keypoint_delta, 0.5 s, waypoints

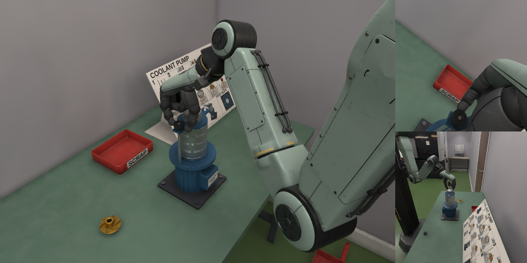R -40 412 619, 0 100 0, -82 0 57, 18, tips 20 30 148, 20 82 150, 8 52 85, -13 48 76. Camera 678, 1 58 82, 100 -1 0

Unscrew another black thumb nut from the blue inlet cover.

R475501498496500502503500498t500500500i500498499m500500503r500500502
